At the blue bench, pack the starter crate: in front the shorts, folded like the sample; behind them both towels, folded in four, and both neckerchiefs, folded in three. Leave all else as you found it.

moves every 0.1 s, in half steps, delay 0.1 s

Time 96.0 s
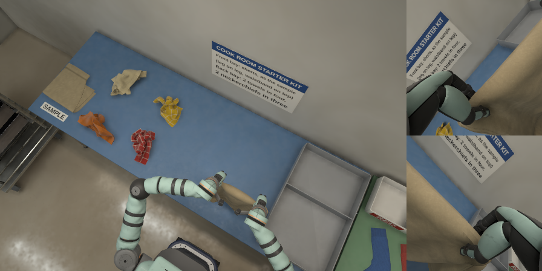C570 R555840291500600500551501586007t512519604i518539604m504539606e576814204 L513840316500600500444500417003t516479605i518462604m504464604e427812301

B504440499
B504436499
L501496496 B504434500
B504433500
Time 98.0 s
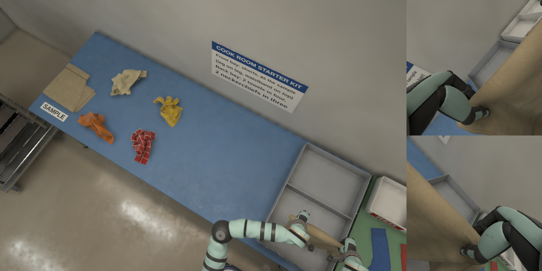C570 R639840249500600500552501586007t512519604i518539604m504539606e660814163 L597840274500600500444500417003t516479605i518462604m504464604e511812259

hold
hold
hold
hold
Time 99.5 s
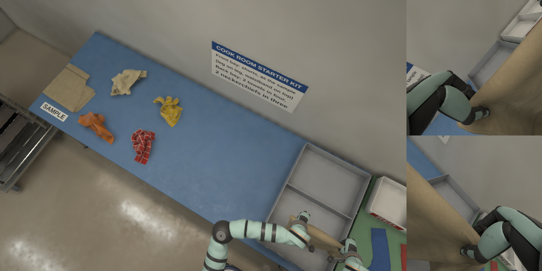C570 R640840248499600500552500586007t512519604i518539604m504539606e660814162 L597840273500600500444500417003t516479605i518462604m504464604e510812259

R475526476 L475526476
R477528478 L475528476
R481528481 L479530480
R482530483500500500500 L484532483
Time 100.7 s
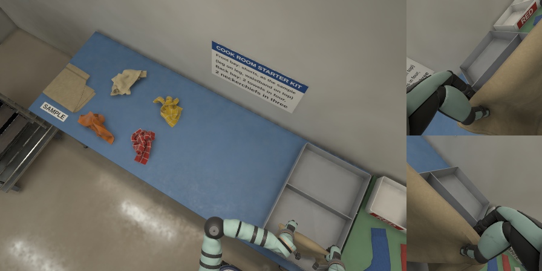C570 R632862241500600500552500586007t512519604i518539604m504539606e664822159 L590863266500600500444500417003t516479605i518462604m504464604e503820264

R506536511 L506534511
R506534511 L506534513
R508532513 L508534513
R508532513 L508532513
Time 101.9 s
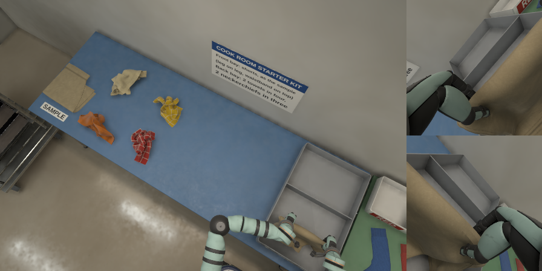C570 R639886251498600497552503586007t512519604i518539604m504539606e664836167 L596886277499600497444497417003t516479605i518462604m504464604e509836267

R513526522 L513526522
R513526522 L513526522
R513524522498500500500 L513526522498500500500
R514524525 L512524524
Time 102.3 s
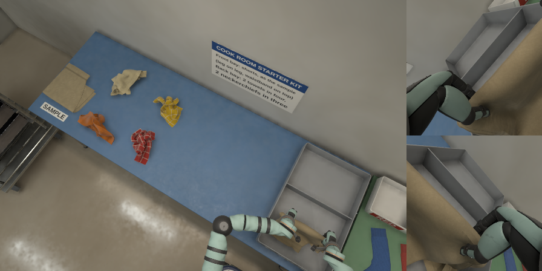C570 R642894257498600495551505586007t512519604i518539604m504538606e662842172 L600894283497600495444495417003t516479605i518462604m504464604e513842266

R514522525500500502500 L514522525498500500500
R511516520500500502500 L511518520
R508510513 L508512513500500502500
R503504505
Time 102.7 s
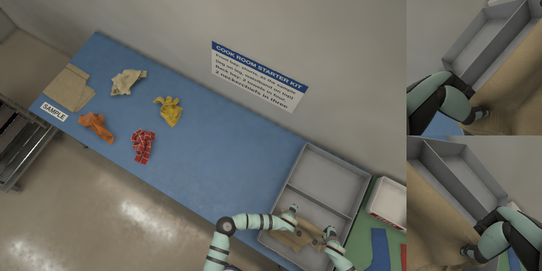C570 R645898262496600494551507586007t512519604i518538604m504538606e661845174 L603899287497600494444493417003t516479605i518462604m504464604e516845265

hold
hold
hold
hold
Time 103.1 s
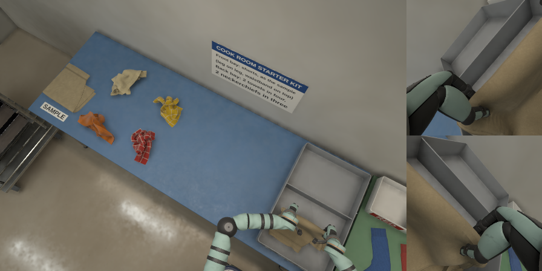C570 R646899263497600494551507586007t512519604i518538604m504538606e660846175 L603900288496600494444493417003t516479605i518462604m504464604e517846265

hold
hold
R500496498
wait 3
R500502502 L501502504
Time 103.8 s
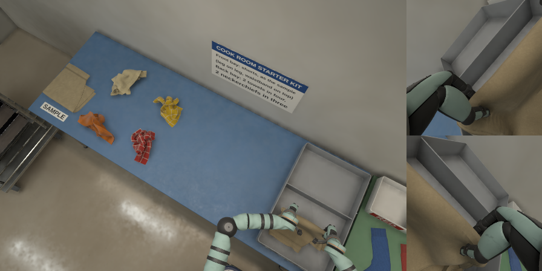C570 R646899263497600494551507586007t512519604i518539604m504538606e660846175 L603900288496600494444493417003t516479605i518462604m504464604e517846265

R503508507498500500500 L503508509
R508514511 L506514513
R510518516 L508520515498500500500
R509520518500500502500 L510522516
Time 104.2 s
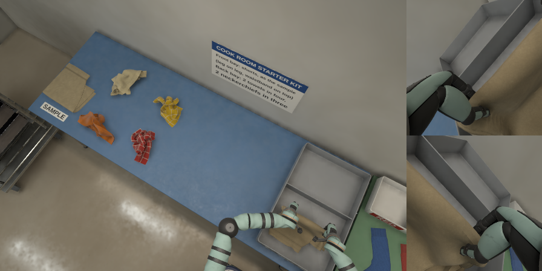C570 R647902265497600493551508585007t512519604i518539604m504538606e659847176 L605902291496600493444492417003t516479605i518462604m504464604e519847265

R509520518 L509520518498500502500
R510520516498500502500 L509520518
R510522516 L509520518
R509522518 L509522518500500500500
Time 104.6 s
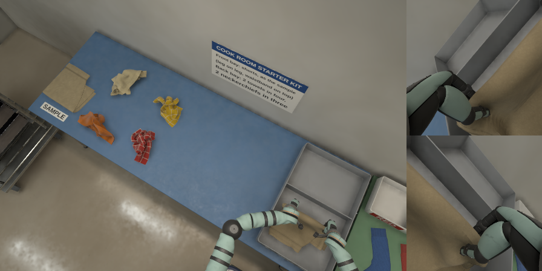C570 R650908270495600491551510585007t512519604i518538604m504538606e656851180 L607908295495600492444490418003t516479605i518462604m504464604e523851263

R509520518500500500500 L509522518
R510520516 L509520518498500500500
R510520516498500500500 L508520515
R509520518 L508520515500500502500
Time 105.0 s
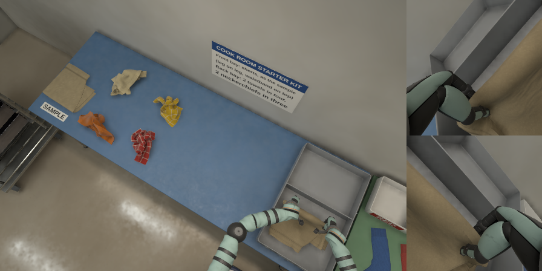C570 R652913274495599491551511585007t512519604i518538604m504538606e653855184 L610913299495599490444489418003t516479605i518462604m504464604e528855260

R507520517500500502500 L510520516500500502500
R506516511 L508516513
R505510507500500500500 L503512509
R502504502 Li496521487
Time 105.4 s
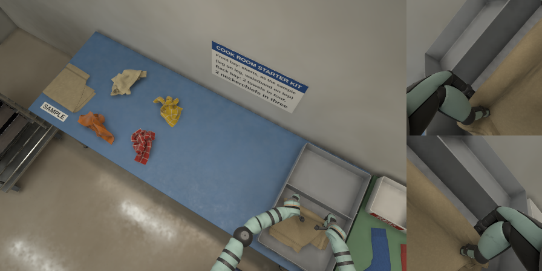C570 R655918278493599489551512585007t512519604i518539604m504538606e648858188 L613918303494599489444488418003t516479605i518463604m504464604e537859255

hold
L496498497
Lt501461482
Li496521486
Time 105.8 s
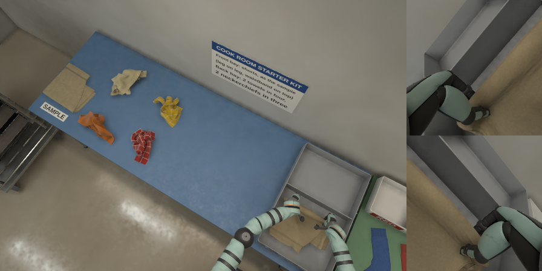C570 R655919278494599489551512585007t512519604i518539604m504538606e647859189 L613918304494599490444488418003t516479605i518462604m504464604e537859254

hold
Rt505538485i496478486m501488492 Lt501462483i496521487m501509494
R498496500t504530490i498488493m500496496 L496498497t500470489i498511494m500501498
R500496500t502512498i500508501m499512501 Lt497489497i500491501m500488501
Rt501497500i500522501m500523500 Lt496504500i501477502m500474503
Rt501494500i499520500 Lt496507500i500475501m500479501
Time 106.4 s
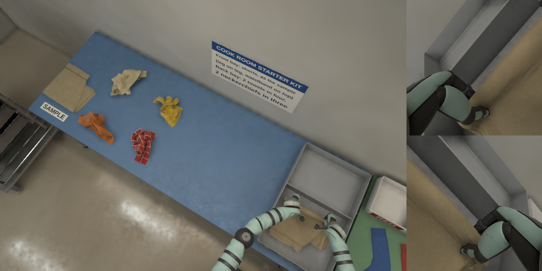C570 R655918278494599489551512585011t512522604i518545606m503546606e647859189 L613919304494599490444488418007t515477604i518457605m503457605e537859254

Rt500492501i499519498m502517498 L496496497t497510500i499478498m500482498
Rt500494500i499510499m501507499 Lt498508500i499490499m500491499
Rt500498500i500503500m500502500 Li500498500m500496500
Ri500498501 Lt500501500i500502501m500500501
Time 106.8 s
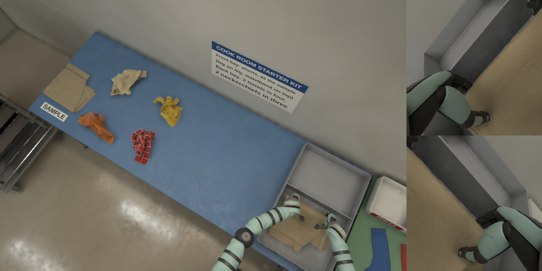C570 R655919278494599489551512585037t513515604i517565605m504564605e647859189 L613919304494599490444488418037t512485604i517434604m503436605e537859254

Rt500501500 Lt501498500i500503500
R498496500 L498496498i500502500m500501500
R498494500 L498494498
L496494497
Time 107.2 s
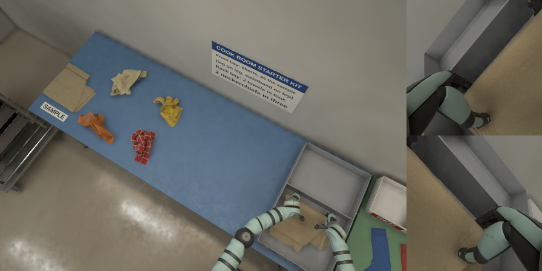C570 R655919278494599489551512585036t513515604i517563606m504564605e647859189 L613919304494599490444488418037t512486604i518436605m503436606e538859254

R498496498
R498496500 L496496499
hold
R500494498 L496494497
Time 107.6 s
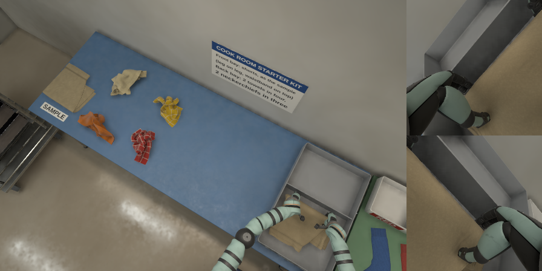C570 R655918279494599489551512585036t513515604i517563606m504564605e646858189 L613918305494599490444488418036t512485604i518437605m503436605e538859253

R500494498 L496494497
hold
R498496500 L496496497
hold
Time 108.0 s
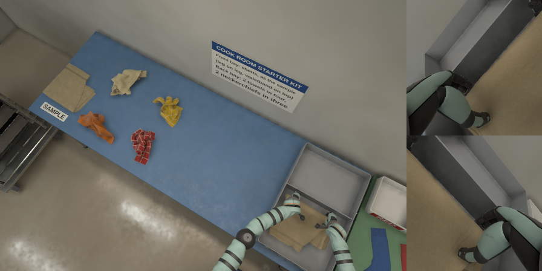C570 R655918279494599489551512585036t513515604i517563606m504564605e646858190 L613918305494599490444488418036t512485604i518437605m503436605e539859253

hold
L497494495
hold
hold
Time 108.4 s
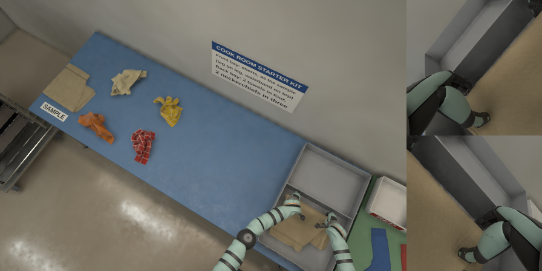C570 R656918279494599489551512585036t513515604i517563606m504564605e646858190 L614918305494599490444488418036t512485604i518437605m503436605e539859253

hold
R498496498
L493496495
hold
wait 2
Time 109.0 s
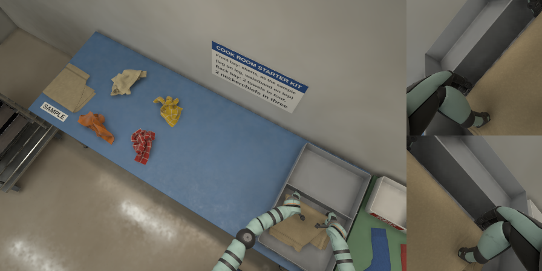C570 R656918279494599489551512585036t513515604i517563606m504564605e646858190 L613918305494599490444488418036t512485604i518437605m503436605e539859253

R500492500 L496492497
R502488502 L500488502
R501484504502500498500 L501482504502500498500
R501478504 L499476504
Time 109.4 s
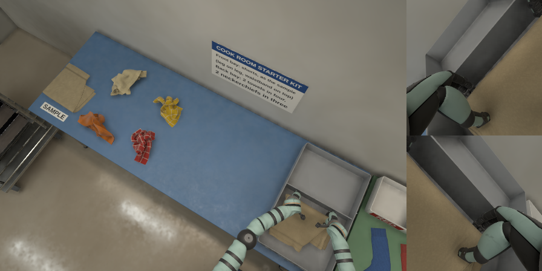C570 R656916281494599490551512585036t513515604i517563606m504564605e645858191 L614916306494599490444489418036t512485604i518437605m503436605e540858252

R500472502502500498500 L498472502502500498500
R498468500504500499500 L496468497504500499500
R498464498505500497500 L494464497504500499500
R499462496 L495462495502500498500
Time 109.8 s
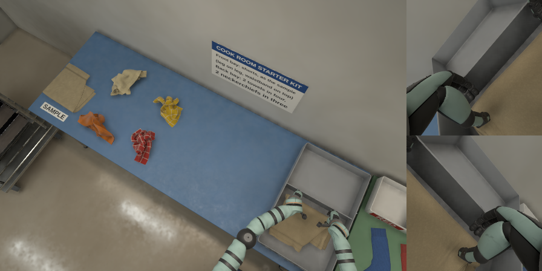C570 R657911281495600492551509585036t513515604i517563606m504564605e646856190 L614911307495600492444491417035t512485604i518437605m503437605e539856253

R495458491502500498500 L493456491503500496500
R492450487504500499500e516472488 L488448486503500496500
R487444482505500497500 L485444479502500498500
R485442477 L483444477504500499500e471466518
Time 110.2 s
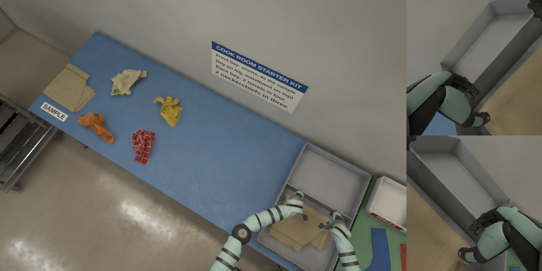C570 R656900279498600495551505586036t513515604i517563606m504563605e651849186 L613900305497600495444494417035t512485604i518437605m503437605e531850259

R486444475502498498500 L481446477
R486448474 L479448477502502498500
R485452467502494498500 L476452474502506498500
R482454463502490500500 L470454469500508498500
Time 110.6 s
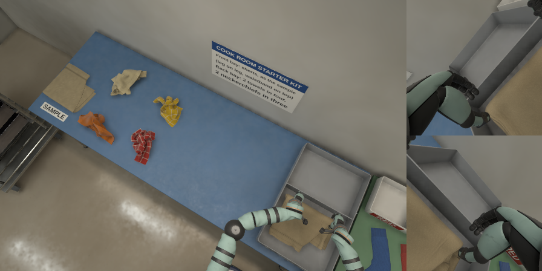C570 R653890274499600497550503586036t513515604i517563606m504563605e655844182 L609891300498600498443497418035t512485604i518437605m503437605e525844262

R479456454502488500500 L465456462500508498500
R476456448502488500500 L460456457500508500500
R475458441500488500500 L455458452500510500500
R474460435500488500500 L449460450500510500500
